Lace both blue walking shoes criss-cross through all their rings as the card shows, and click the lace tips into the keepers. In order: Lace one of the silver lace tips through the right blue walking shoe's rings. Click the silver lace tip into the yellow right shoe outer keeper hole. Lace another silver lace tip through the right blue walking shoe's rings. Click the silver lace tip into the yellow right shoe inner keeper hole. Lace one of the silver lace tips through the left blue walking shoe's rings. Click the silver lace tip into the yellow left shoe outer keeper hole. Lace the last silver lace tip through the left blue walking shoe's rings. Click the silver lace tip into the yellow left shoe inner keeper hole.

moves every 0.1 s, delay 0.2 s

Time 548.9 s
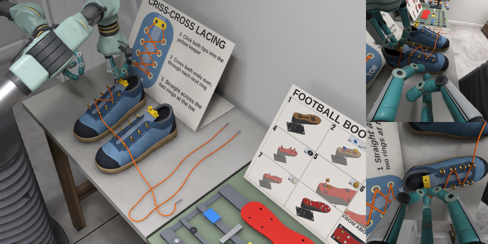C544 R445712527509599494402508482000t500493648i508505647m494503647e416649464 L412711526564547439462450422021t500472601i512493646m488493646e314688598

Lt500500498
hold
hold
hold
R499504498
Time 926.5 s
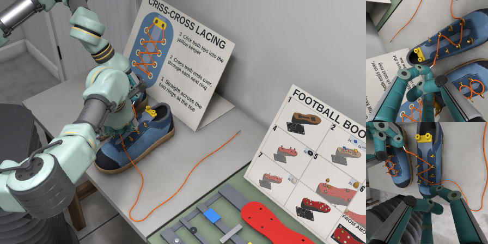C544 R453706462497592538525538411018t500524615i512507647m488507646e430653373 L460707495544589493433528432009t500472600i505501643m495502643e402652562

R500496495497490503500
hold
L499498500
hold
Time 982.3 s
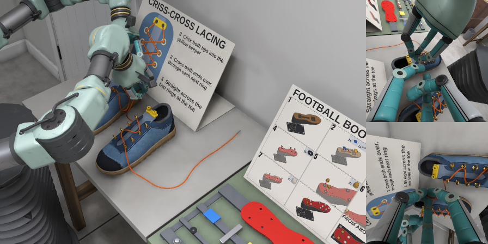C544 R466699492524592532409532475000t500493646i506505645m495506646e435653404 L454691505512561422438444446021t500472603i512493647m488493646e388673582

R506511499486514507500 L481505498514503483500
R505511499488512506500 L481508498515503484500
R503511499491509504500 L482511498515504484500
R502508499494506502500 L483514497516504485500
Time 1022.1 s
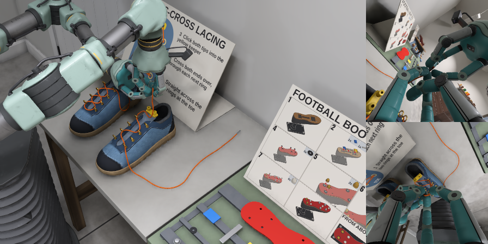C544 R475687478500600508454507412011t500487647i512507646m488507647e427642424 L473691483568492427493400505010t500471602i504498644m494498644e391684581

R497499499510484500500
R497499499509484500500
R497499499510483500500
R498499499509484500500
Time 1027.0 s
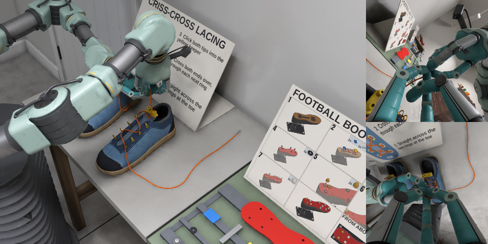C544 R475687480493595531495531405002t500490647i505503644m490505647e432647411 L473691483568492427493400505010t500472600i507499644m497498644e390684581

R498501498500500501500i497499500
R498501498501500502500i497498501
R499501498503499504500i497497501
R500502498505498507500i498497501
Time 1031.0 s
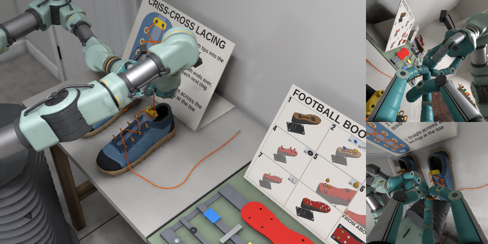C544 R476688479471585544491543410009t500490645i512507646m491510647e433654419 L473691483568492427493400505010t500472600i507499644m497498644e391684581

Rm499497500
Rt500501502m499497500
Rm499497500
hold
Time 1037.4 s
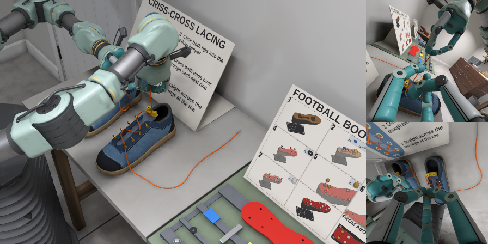C544 R473687481489592537494537407000t500489648i506504645m495503645e433649410 L460693497562507422463415463021t500472603i512493647m488493647e373688591

R484498520495528502500t500513493i491492494m508494495 L487501510524504484500
R485500519495528502500 L489502511524504485500t500500501
R485503519496528502500 L489504512524504485500
R486506518496528502500 L489505511524504485500
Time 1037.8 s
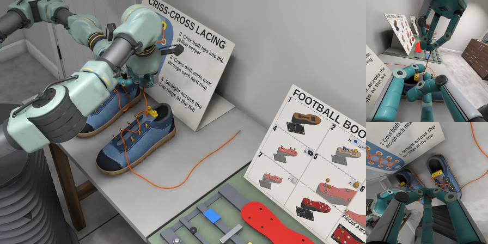C544 R469686488498594534466531411000t500491647i505504645m496504646e431646411 L456694501561518422447436444022t500472601i512493647m488493647e368690593

R487508516496528502500 L489505511524504485500t500500501
R488511513495528502500 L490506509524504485500
R491513510495529501500 L492506509524504485500t500500499
R494515506495529501500 L493507507524504484500t500500498
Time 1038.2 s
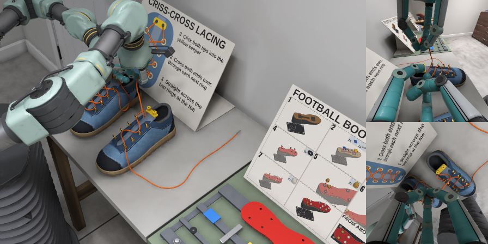C544 R465689494505596528439526425000t500491647i505504645m496504646e430644415 L453696506561528426435464433021t500472602i512493647m488493647e364687594

R497516503495529502500 L496507505524504484500
R500518499495528502500 L499507504524504485500
R503520497495528502500 L502506503524504485500t500500501
R505521495496526501500 L506507503524504485500
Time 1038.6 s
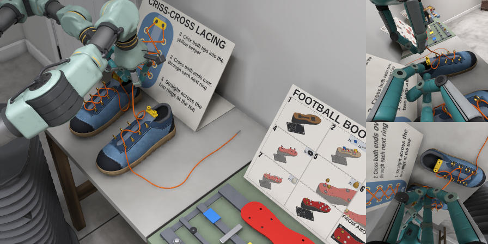C544 R464694497512597520417520448000t500491647i505504645m496504646e428644420 L451699509564536432428496431022t500472600i512493647m488493647e362686595

R507521493496524501500 L508508503524503485500t500500502
R509520491497519501500 L508510502523503485500
R510519490497514501500 L507511501521503487500
R508517491499509501500 L504512499517503489500
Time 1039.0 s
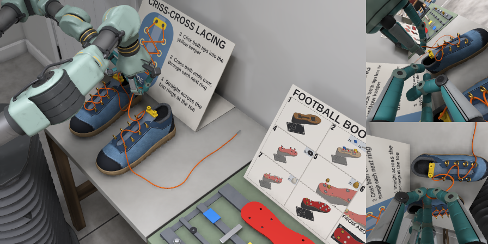C544 R466701495514598511405517474000t500491647i505504645m496504646e428646424 L454702511568542440427527437022t500472602i512493647m488493647e363684595

R506514493499505500500 L502511498512502493500t500500499
R503509495 L501507498507501496500t500500498
R501505496 L500503498
hold
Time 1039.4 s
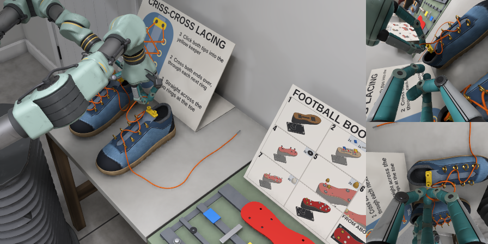C544 R469707493514599507403515484000t500491647i505504645m496504646e430649424 L455707511571544445430546446022t500472602i512493647m488493647e365685594

R499500498 Lt500500501
L499499498
hold
Lt500500501
hold
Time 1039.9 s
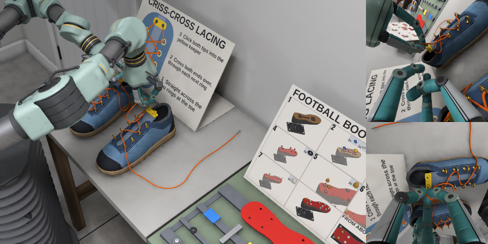C544 R469708492515599507403515484000t500491647i505504645m496504646e430650424 L456707511571544446430548447022t500472602i512493647m488493647e366685594

Lt500500499
Lt500500498
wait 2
R499500499 Lt500500501
R499501499
Lt500500502
R499501498 Lt500500501
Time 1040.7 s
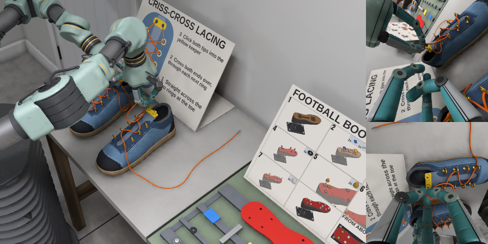C544 R469708492514599507403515484000t500491647i505504645m496504646e430650424 L456707511571544446430548447022t500472601i512493647m488493647e366685594

hold
hold
Rt500501499i498497498m501497498 Lt500500499
Rt500502498i497495497m501496496 Lt500500498
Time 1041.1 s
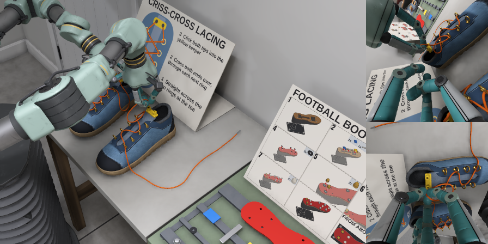C544 R469709492514599507403515484000t500491647i505504645m496504646e430650424 L456707511571544446430548447022t500472603i512493647m488493647e366685594

Rt500504497i495493496m501495496
Rt500507496i494493495m503494495
Rt500510495i492492494m505494496 Lt500500501
Rt500513494i491492493m507495496 Lt500500502
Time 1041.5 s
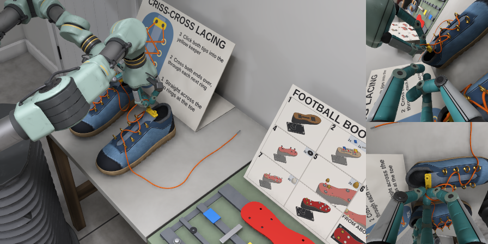C544 R469709492514599507403515484000t500489647i505503645m494503644e430650424 L456707511571544446430548447022t500472601i512493647m488493647e366685594

hold
hold
hold
Lt500500499
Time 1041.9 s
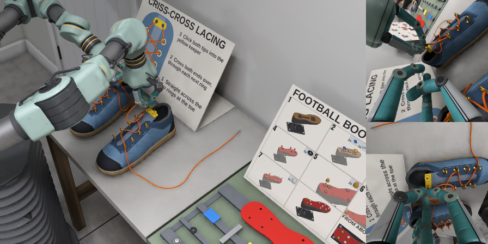C544 R469709492514599507403515484000t500490647i505503644m495502644e430650424 L456707511571544446430548447022t500472602i512493647m488493647e366685594

R499499498 Lt500500498
Rt500504498i498499499m503500500
R499500498t500506498i497498499m504499500
Rt500508497i496497498m506499500 Lt500500501
R498501498t500511496i495495497m507497498
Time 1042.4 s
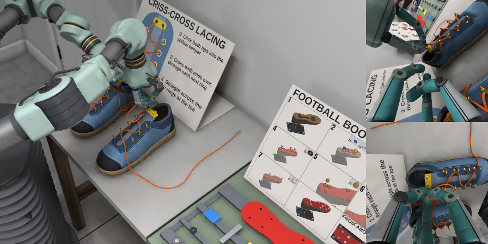C544 R469709492514599507403515484000t500489647i505504645m495503645e430650424 L456707511571544446430548447022t500472601i512493647m488493647e366685594

Rt500512495i493493496m508495497 Lt500500502
R499502499t500513493i492491494m508493494 Lt500500501
R499502499
R499503499
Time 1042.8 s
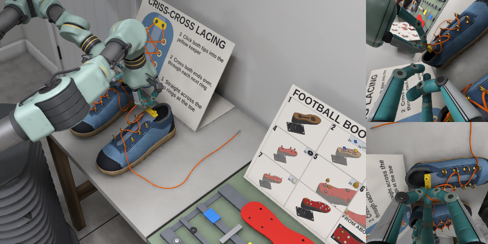C544 R469710492515599507403516484000t500491648i505504646m496504646e430650423 L456707511571544446430548447022t500471602i512493647m488493647e366685594

Rt500502498i498497498m500497497 Lt500500499
Rt500503497i497496497m499496497 Lt500500498
Rt500505496i496494496m499495497
Rt500509495i495494495m501495496
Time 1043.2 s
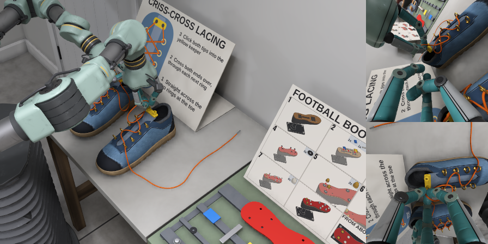C544 R469710492515599507403516484000t500490648i505504645m495504645e431651423 L456707511571544446430548447022t500471602i512493647m488493647e366685594

Rt500511494i495493495m504495496 Lt500500501
Rt500514494i494493496m507495497 Lt500500502
hold
hold
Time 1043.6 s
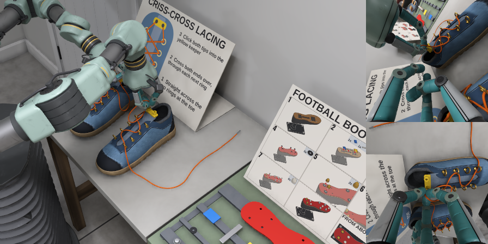C544 R469711492515599507403516484000t500489647i504503643m494502643e431651423 L456707511571544446430548447022t500471601i512493647m488493647e366685594

Rt500504499i499499500m504500500
R499501499t500506499i498498500m505499500 Lt500500499
R499502499t500508497i498497499m507499498 Lt500501498
R499504499t500511495i497496498m508497497
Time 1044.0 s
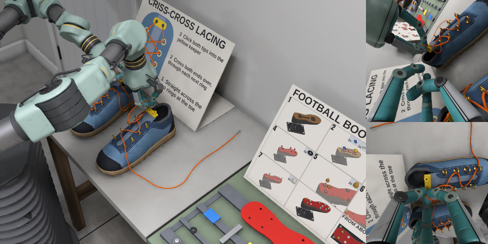C544 R469710492515599507403516484000t500489648i505503645m495503645e431651423 L456707511571544446430548447022t500472602i512493647m488493647e366685594

R499505499t500512493i495494497m508495495
R499506499t500513492i494493496m507493494 Lt500500501
R499506499
R499506498 Lt500499502
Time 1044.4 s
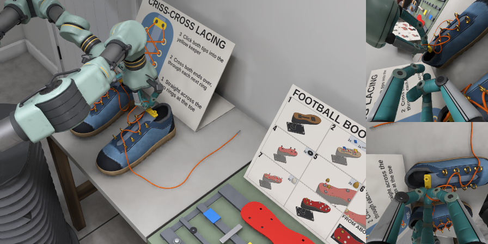C544 R469711492515599507403516484000t500491648i505504645m497504645e431651423 L456707511571544446430548447021t500472600i512493647m488493647e366685594

R499506498t500502499i498498498m499497499
R499506499t500503499i497497497m499496499
R499507499t500505498i496495496m499494498
Rt500508497i495495496m501494498 Lt500500499
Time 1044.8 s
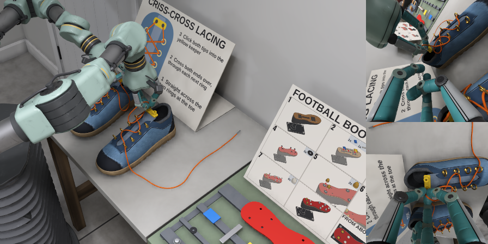C544 R469711492515599507403516484000t500490647i505504645m496504644e431651423 L456707511571544446430548447022t500472603i512493647m488493647e366685594

R499505499t500511495i495495497 Lt500501498
R499504499t500514494i495495499m504495499
R499504499
Lt500500501
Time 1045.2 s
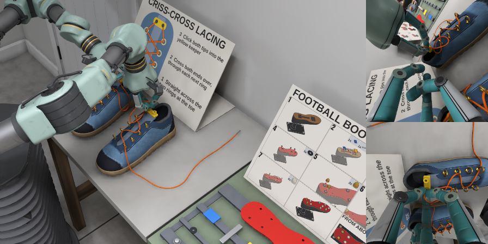C544 R469713492515599507403516484000t500489648i504502643m494502644e431652423 L456707511571544446430548447021t500472601i512493647m488493647e366685594

Rt500505497i501500500m503501499
Rt500508495i501500499m504502498
Rt500511492i501500498m506503497
R499505498t500513491m506502497
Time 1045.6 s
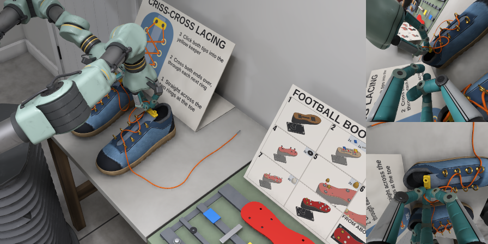C544 R469713492515599507403516484000t500489648i504502644m495502645e431652423 L456707511571544446430548447021t500472602i512493647m488493647e366685594

Rt500514491i500498499m507500498 Lt500500499
Rt500515493i498496501m507497499
Lt500500499
hold
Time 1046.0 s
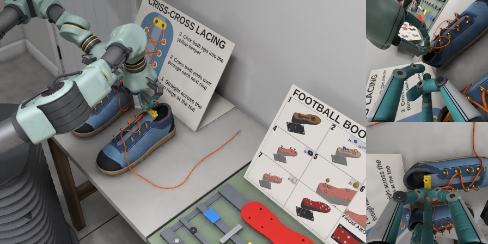C544 R469713492515599508403516484000t500491646i505504643m496505643e431652423 L456707511571544446430548447021t500472601i512493647m488493647e366685594

R499505498 Lt500500501
R499504498
R499502498
R499501498t500502499m499496498
R499500498t500503499i497495498m499494497
R499499498t500504499i496494497m499492496 Lt500500499
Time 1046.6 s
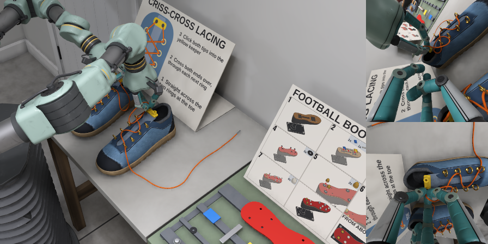C544 R469712492515599508403516484000t500491647i505504645m496504645e431652423 L456707511571544446430548447021t500472602i512493647m488493647e366685594

Rt500508497i496493496m502492495
Rt500511495i496493496m504492496 Lt500500499
R499498499t500514492m507494496
Lt500500501
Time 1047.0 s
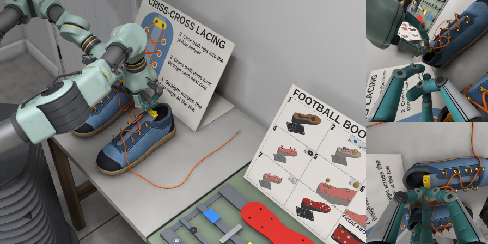C544 R469713492514599507403515484000t500489648i504502644m494502644e431652423 L456707511571544446430548447021t500472601i512493647m488493647e366685594

hold
Rt500505498i499500500m504501500
Rt500507497m505501500 Lt500500501
Rt500509495m507501499
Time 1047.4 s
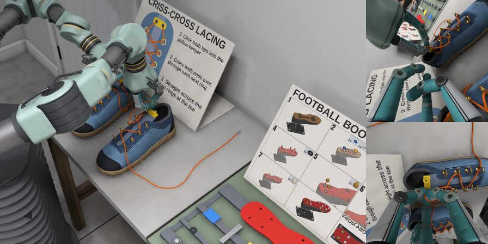C544 R469713492514599507403515484000t500489648i504502644m494502644e431652423 L456707511571544446430548447021t500472601i512493647m488493647e366685594

Rt500511494i498497499m508498498
Rt500497497i509504501m496504500 Lt500500499
Rt500492497i508503500m492504500 Lt500500498
Rt500491497i508503500
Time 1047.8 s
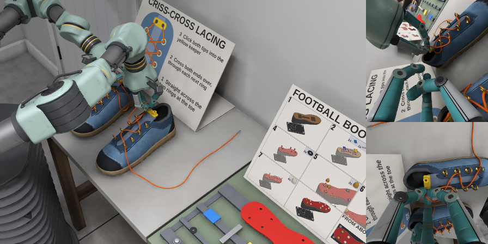C544 R469712492515599507403516484000t500490647i505505645m496505646e431652423 L456707511571544446430548447021t500472603i512493647m488493647e366685594

Rt500490501i506503501m491503500
Rt500498502i502501501m496500500 Lt500500501
Rt500502503i500500501m498499501 Lt500500502
Rt500505501
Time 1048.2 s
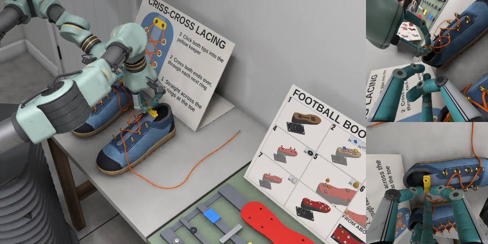C544 R469712492514599507403515484017t500481644i514508646m488509646e431652423 L456707511571544446430548447021t500472601i512493647m488493647e366685594

hold
hold
Lt500500498
hold
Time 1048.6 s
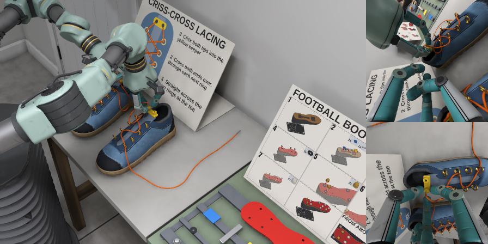C544 R469712492514599507403515484017t500483647i514508647m486508646e431652423 L456707511571544446430548447021t500472603i512493647m488493647e366685594

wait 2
R499495499 Lt500500501
R499491499
R500484498 Lt500500502
R500477497 Lt500500501
R503467494
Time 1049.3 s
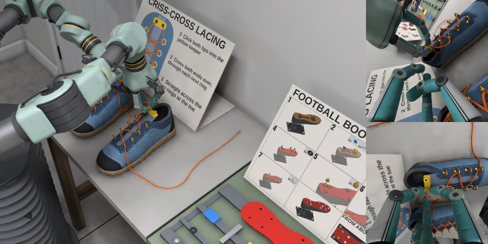C544 R469712492514599507403515484016t500484647i514508647m486508647e431651423 L456707511571544446430548447022t500472601i512493647m488493647e366685594

R505461492
R506463492 Lt500500499
R504470493 Lt500500498
R502481495
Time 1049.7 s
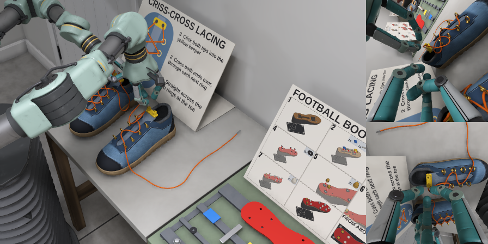C544 R470704491514599507403515484016t500484647i514508647m486508647e429647424 L456707511571544446430548447021t500472602i512493647m488493647e366685594

hold
Lt500500501
Lt500500502
hold
